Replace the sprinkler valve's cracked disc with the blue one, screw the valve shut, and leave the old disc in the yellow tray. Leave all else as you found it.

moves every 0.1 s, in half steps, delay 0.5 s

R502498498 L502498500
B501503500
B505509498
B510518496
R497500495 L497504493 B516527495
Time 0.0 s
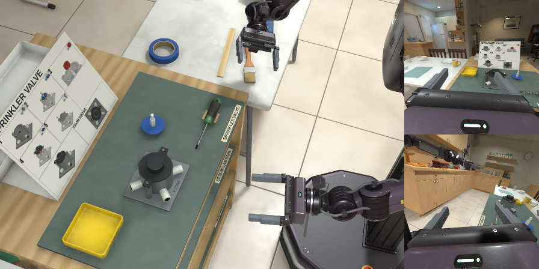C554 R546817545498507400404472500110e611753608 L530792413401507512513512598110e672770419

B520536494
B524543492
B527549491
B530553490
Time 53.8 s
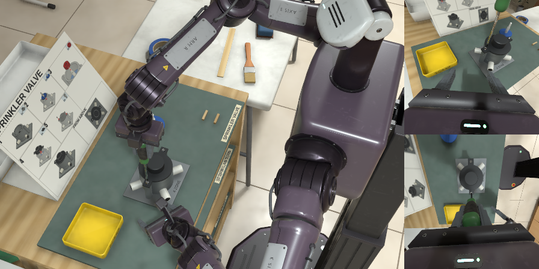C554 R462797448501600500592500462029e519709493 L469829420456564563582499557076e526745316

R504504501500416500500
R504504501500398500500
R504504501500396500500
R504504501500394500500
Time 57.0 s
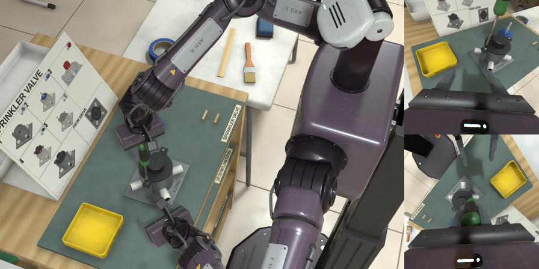C554 R462799448500600500413500451029e521701490 L469829420456564563582499557076e525745316

R510484512500594502500
R508486512500600500500
R509486516498602500500e496512520
R509488514500602500500e501502516
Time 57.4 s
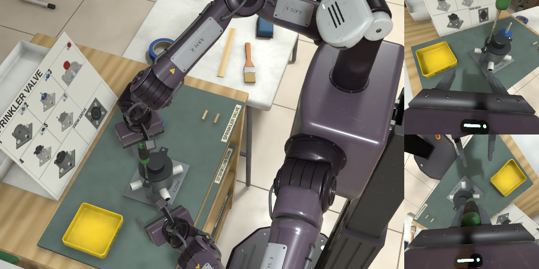C554 R462796448501600501411501454029e522700490 L469829420456564563582499557076e525745316

R511490517500602500500e503496513
R510492519500602500500e505492513
R511492523500600500500e507490516
R513496525500602500500e506492518
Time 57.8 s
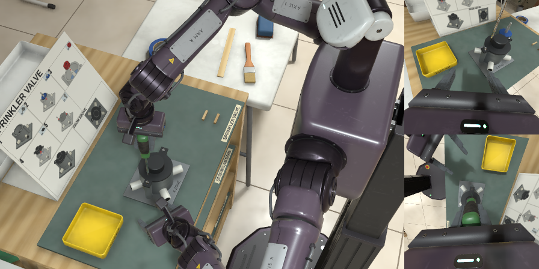C554 R463792450500600500403500524029e521703495 L469829420456564563582499557076e525745316

R513498527500602500500e506496520
R512498529500602500500e506496520
R515498528500602500500e504500521
R515498528500602500500e506498520
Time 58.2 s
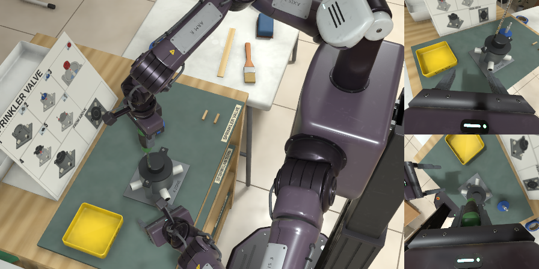C554 R465790453500600500447500585029e522702500 L469829420456564563582499557076e525745316

R515498528500602500500e506500520
R515498528500602500500e506500520
R513498527500602500500e506498518
R513500527500602500500e504500517
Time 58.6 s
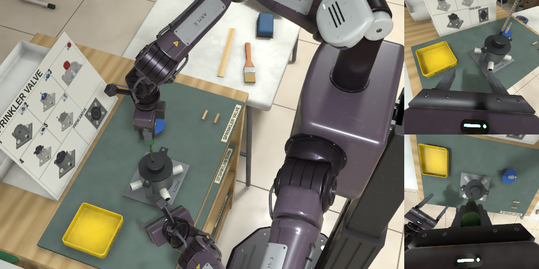C554 R467790459500600500522500598029e524700505 L469829420456564563582499557076e525745316

R513500525500600500500e504502517
R511500523500600500500e504504517
R510502521500602500500e503504513
R508504518500602500500e502506511
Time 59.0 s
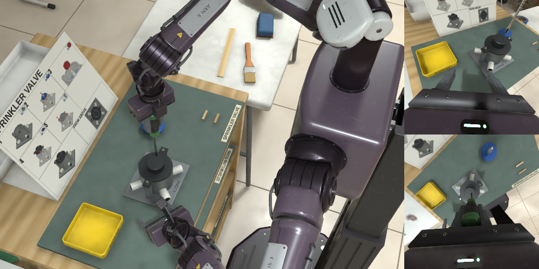C554 R469789464500600500578500562029e526699511 L469829420456564563582499557076e525745316

R507506514500602500500e502506509
R507506516498602500500e500508508
R507506514498602500500e501504506
R506508510500602500500e499508506
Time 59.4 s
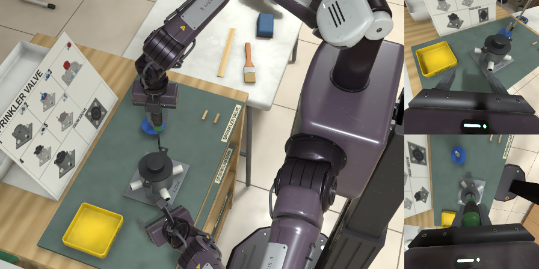C554 R471790470500600500598500481029e527699516 L469829420456564563582499557076e525745316

R506508510500598500500e496518509
R505510507500584500500e496522511
R505512507500566500500e494522507
R503516505500540500500
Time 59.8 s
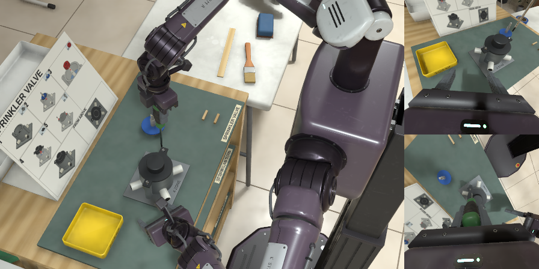C554 R472791473500600500557500418029e528700519 L469829420456564563582499557076e525745316

R503518503500516500500
R506512501500504502500
hold
hold
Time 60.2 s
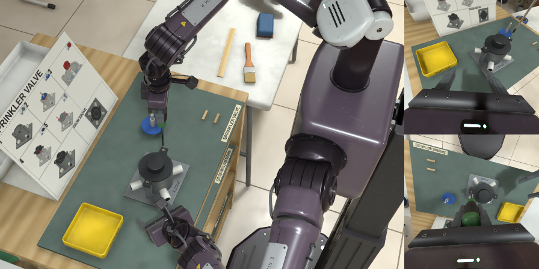C554 R473794475500600500488500401029e528703521 L469829420456564563582499557076e525745316

hold
hold
hold
R502498500
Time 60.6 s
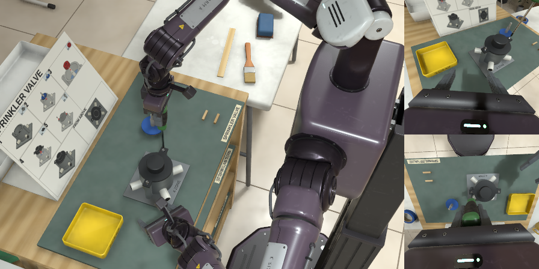C554 R473797476500600500470500405029e527706522 L469829420456564563582499557076e525745316

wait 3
R502500500
R502502500
R502510500
R502516500500494500500
R502512502500456500500
R502506500500416500500e501484488
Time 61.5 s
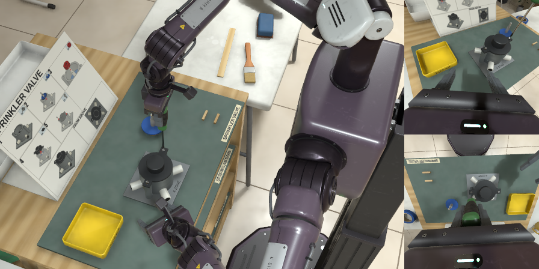C554 R473797476499600500470500405029e527706523 L469829420456564563582499557076e525745316

R504506501500400502500
R504506501500396502500e501476484
R502506500500394500500
R502506500500394500500
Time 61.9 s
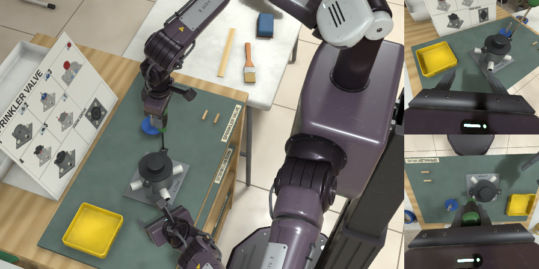C554 R473799476500600500472500404029e527707522 L469829420456564563582499557076e525745316

R504506501500394502500e503476478
R504506501500394502500
R504504501500396502500
R503504503500396502500e504476474
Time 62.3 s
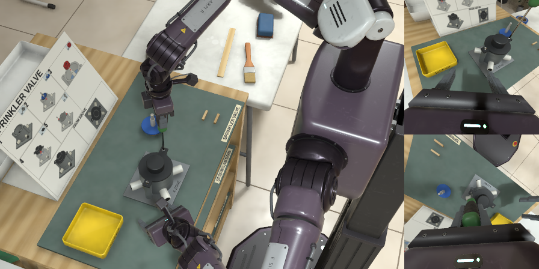C554 R473799476500600500530500405029e527702520 L469829420456564563582500557076e525745316

R503504503500394502500e500486482
R504504499502394502500e495502493
R504504499502396502500
R502504500500396500500e497502495
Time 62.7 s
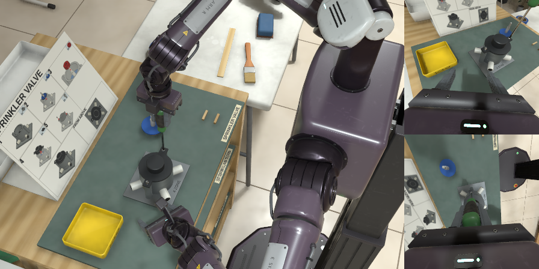C554 R473800476500600500593500464029e529696516 L469829420456564563582499557076e525745316

R502504500500394500500e495510503
R504504501500394502500
R503504503498396502500e500502500
R500504502498396500500e495510503
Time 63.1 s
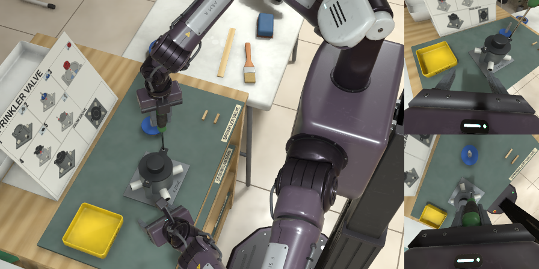C554 R473800476500600500595500532029e529693513 L469828420456564563582500557076e526745316

R500504500500396500500e496508501
R504504501500394502500e498504502
R504504499500394502500e500502502
R503504503498396502500e498502500
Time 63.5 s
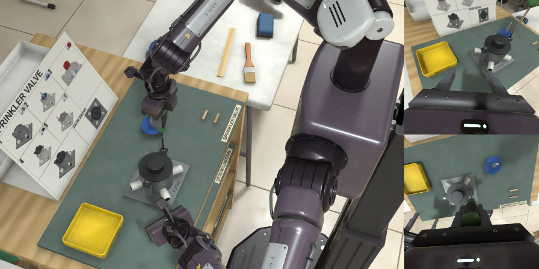C554 R473800476500600501535499594029e530692512 L469829420456564563582499557076e526745316

R502504502498396500500e498504500
R502504498500394500500e495510503
R502504498500394500500e495510503
R502504502498396500500
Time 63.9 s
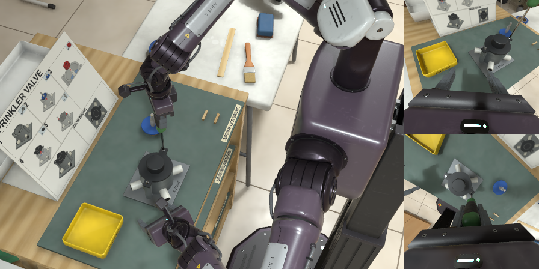C554 R473799476500600501458500591029e529692512 L469829420456564563582499557076e525745316

R502504500498396500500e498502500
R504504499500402502500
R506504499500438502500
R502504502498478500500
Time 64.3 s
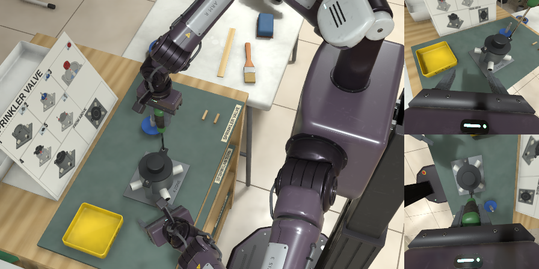C554 R473799476500600501406500535029e529692512 L469829420456564563582499557076e525745316

hold
hold
R504496501
R506488499500508502500
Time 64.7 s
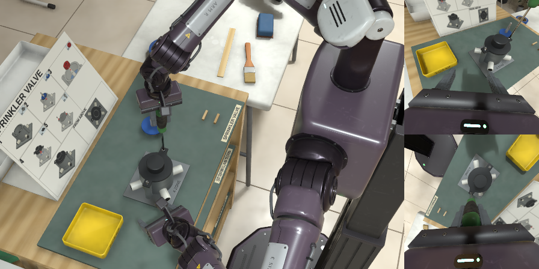C554 R473799476500600501408500460029e530691511 L469829420456564563582500557076e526745316

R506486499500544502500
R504492501500582500500
R504498501500600500500
R502500500500602500500
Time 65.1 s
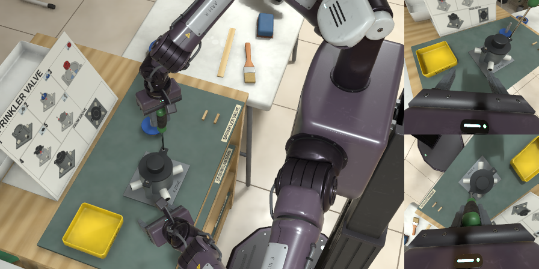C554 R472799476500600500413500451029e530691511 L469829420456564563582499557076e526745316

R502498500500602500500
R502498500500602500500
R506498501500604502500
R504498501500604500500
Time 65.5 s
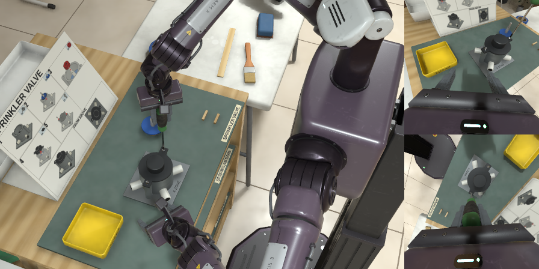C554 R473798476500600500402500481029e530692514 L469829420456564563582499557076e526745316

R503500503498602500500
R502500500500602500500
R502498500500604500500e496514501
R502498500500604500500e498504498
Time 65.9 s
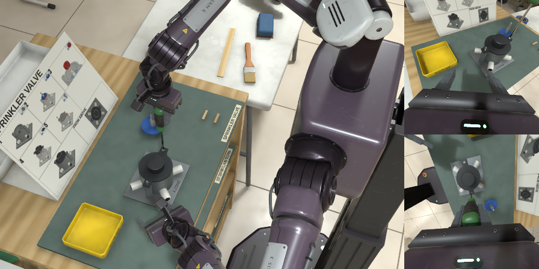C554 R473798476500600500417500556029e528698518 L469829420456564563582499557076e526745316

R504498501500602500500e498502498
R504498501500602500500e498502498
R504498501500604500500e499498496
R502498500500604500500e497502495
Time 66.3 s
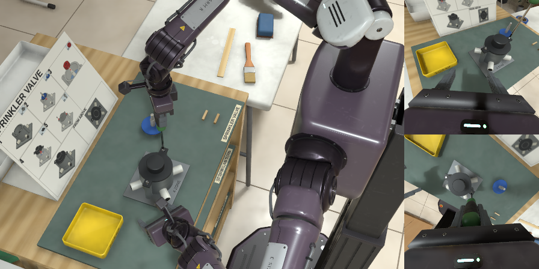C554 R473798476500600500481500598029e527705522 L469829420456564563582499557076e526745316

R502498500500602500500e497498493
R504498501500602500500e498502498
R504498501500604500500e498500498
R504500501500604500500e496508499
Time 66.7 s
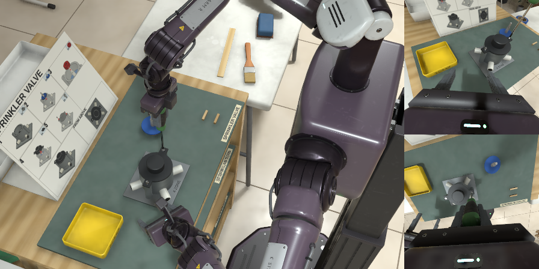C554 R473798476500600500556500583029e527705522 L469829420456564563582499557076e525745316

R504498501500602500500e497502495
R503498503500604500500e498504498
R502498500500604500500e499500496
R502500500500596500500e497504497
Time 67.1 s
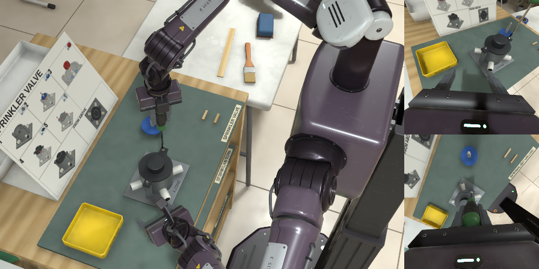C554 R473798476500600500598500520029e527705521 L469829420456564563582499557076e525745316

R502506500500560500500
R504514501500514500500
R506512501500460502500
R506504501500416502500e502482490
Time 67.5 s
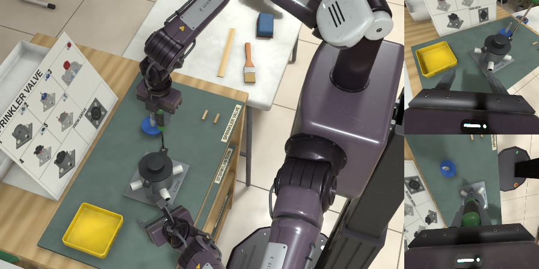C554 R473798476500600500583500444029e527706522 L469829420456564563582499557076e525745316

R504504501500398500500
R503504503500394500500
R502504502500394500500
R502504502500396500500
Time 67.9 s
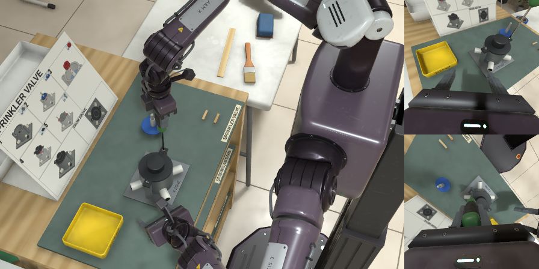C554 R473799475500600500550500413029e526707521 L469829420456564563582499557076e526745316

R502504502500396500500
R503504503500394502500
R504504501500394502500e505474477
R504504499502394502500
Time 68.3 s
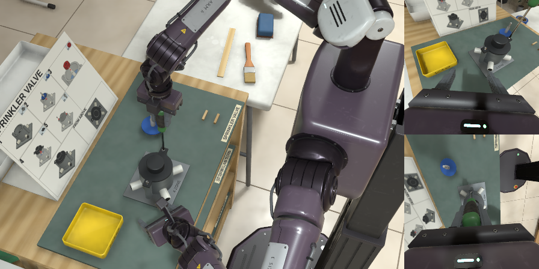C554 R473799475500600500590500457029e528702520 L469829420456564563582500557076e526745316

R504504499502394502500
R504504501500394502500e499492487
R500504502498394500500e498504502
R500504502498394500500e498504500
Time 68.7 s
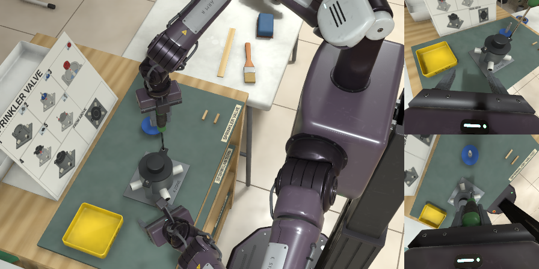C554 R473799476501600500591500542029e528698517 L469829420456564563582499557076e526745316

R503504503498394502500e500500500
R504504499500394502500e499504504
R504504499500396502500e497508505
R503504503498396502500e498504500
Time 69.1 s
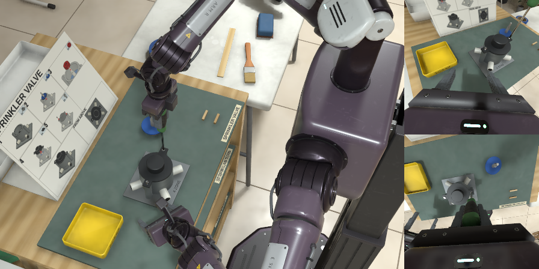C554 R473799476500600501543499590029e530692512 L469829420456564563582500557076e525745316

R502504500498394500500e498504502
R502504502498394500500e496504499
R502504500498394500500e496506501
R502504500498394500500e498504500
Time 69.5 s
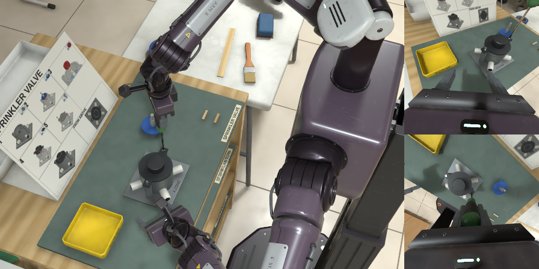C554 R473799476500600501458499591029e530692512 L469829420456564563582500557076e525745316

R502504498500394500500e497502495
R502502500498402500500
R506496501498438502500
R506488499500484502500
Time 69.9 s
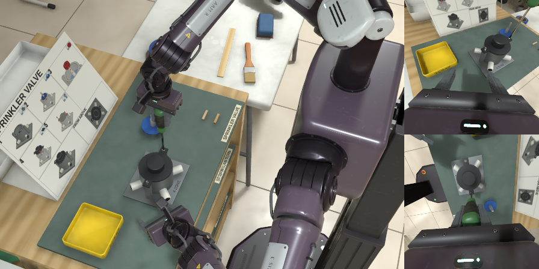C554 R473799476500600501410500543029e530692512 L469828420456564563582500557076e526745316

R504486499500538500500
R502492502498582498500
R503498503498600500500
R502500502500604500500
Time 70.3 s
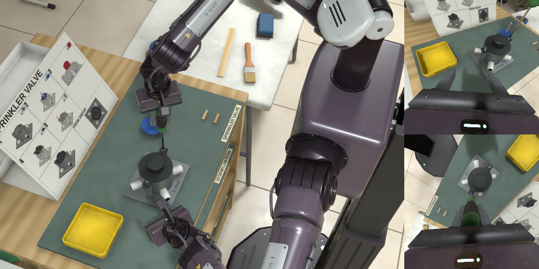C554 R472799476500600501405500467029e530691511 L469829420456564563582499557076e526745316

R503498503500602500500
R503498503500602500500
R502498500500604500500
R504498501500604500500
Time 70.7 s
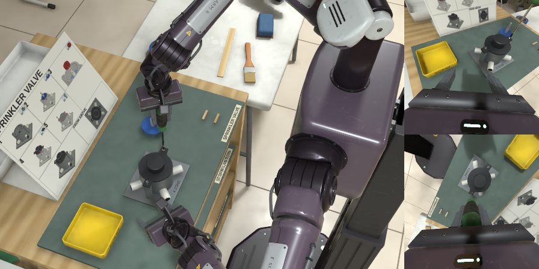C554 R473798476500600500404500471029e530692513 L469829420456564563582499557076e526745316

R504498499502602500500e495516503
R504500501500602500500
R502498500500604500500
R502498500500604500500e495518505
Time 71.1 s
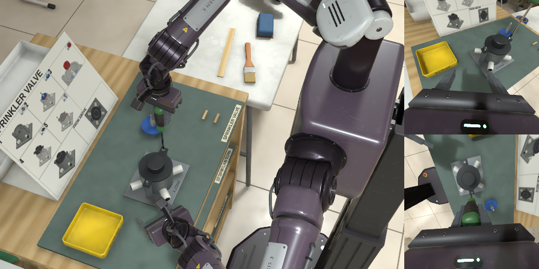C554 R473798476500600500417500555029e529698518 L469829420456564563582499557076e526745316

R502500500500604500500e497506497
R504498501500604500500e498504498
R504498501500602500500e498504498
R504498501500602500500e499498496
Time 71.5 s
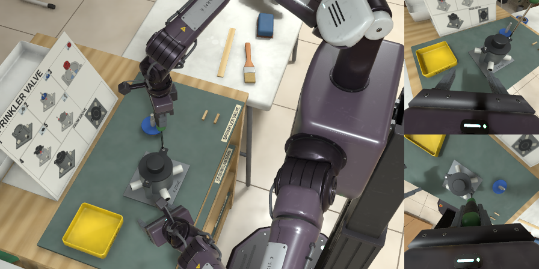C554 R473798476500600500480500598029e528703521 L469829420456564563582499557076e525745316

R504498501500604500500e497496493
R504498501500604500500e497500495
R502498500500602500500e497500495
R502498500500604500500e497506497
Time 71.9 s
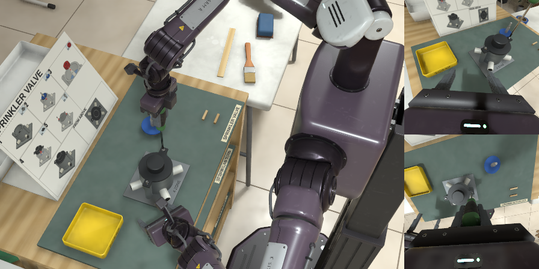C554 R472798476500600500548500588029e527705522 L469829420456564563582499557076e525745316

R504498501500604500500e498502498
R504500501500602500500e498502498
R502498500500602500500e499498496
R504498501500596500500e498502498
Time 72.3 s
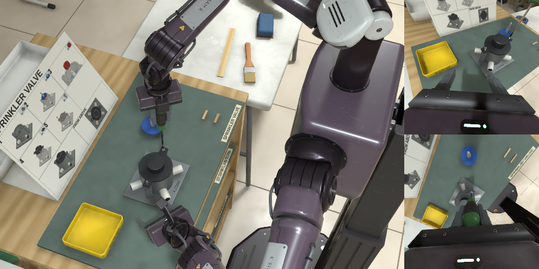C554 R473798476500600500598500519029e527705522 L469829420456564563582499557076e525745316

R503498503500560500500
R503498503500522500500
R502498500
hold
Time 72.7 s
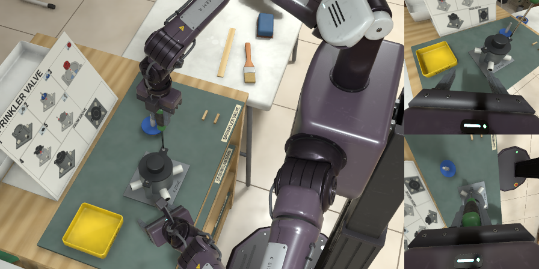C554 R473798476500600500583500444029e527705521 L469829420456564563582499557076e525745316

hold
hold
R504508501
R506514501500492502500
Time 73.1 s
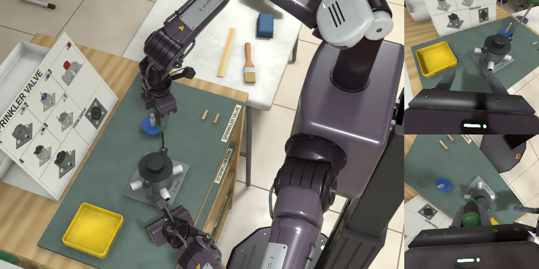C554 R473798476500600500549500413029e527706522 L469829420456564563582499557076e525745316

R502510502500456500500
R503504503500418500500e501480486
R503504503500400500500
R502504502500396500500
R502504502500396500500e502476480
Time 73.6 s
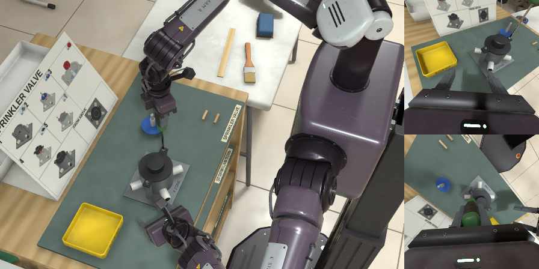C554 R473798475500600500549500413029e527706521 L469829420456564563582499557076e525745316

R503504503500396502500
R504504499502396502500
R504504501502396502500e504474474
R503504503500396502500
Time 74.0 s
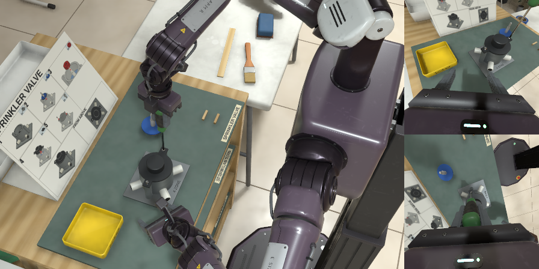C554 R473799476500600500580500440029e527703520 L469829420456564563582500557076e525745316

R503504503500394502500
R503504503500394502500e499492485
R500504502500396500500e495504497
R500504500500396500500e494508501
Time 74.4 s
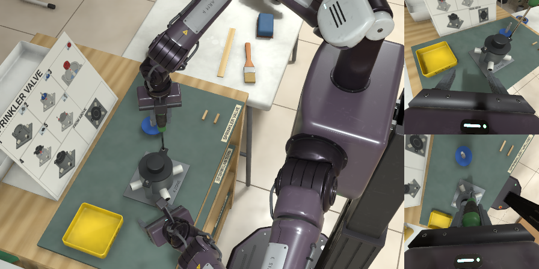C554 R473799476500600500599500514029e528697516 L469829420456564563582499557076e525745316

R502504500500396502500
R502504502498396502500e500502500
R502504502498394502500e498510508
R504504499500394502500e497508503
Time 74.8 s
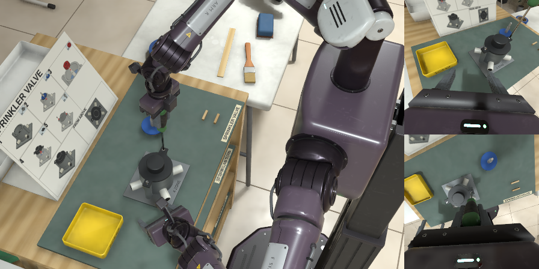C554 R473799476500600500552500586029e530692512 L469829420456564563582500557076e525745316

R504504499500396502500e498504502
R500504500498396500500e498504502
R502504500498396500500e498504502
R504504501498396502500e498504502
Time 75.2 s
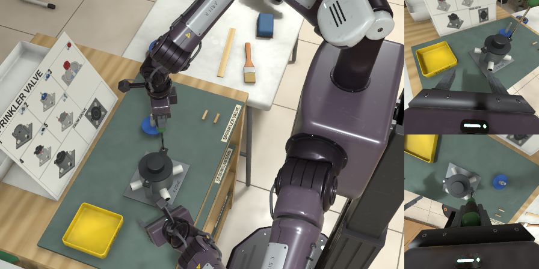C554 R473799476501600500476500597029e530692512 L469829420456564563582499557076e526745316

R502504500498394500500e497508503
R502504500498394500500
R502502500498402500500
R502496500498440500500
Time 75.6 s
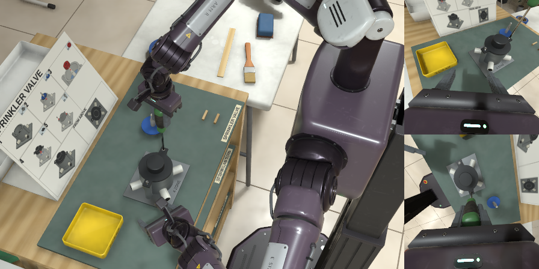C554 R473799476500600501420499560029e530692512 L469828420456564563582500557076e525745316

R504488499500486500500
R502486498500540500500
R503492503498582500500
R507498506498600502500
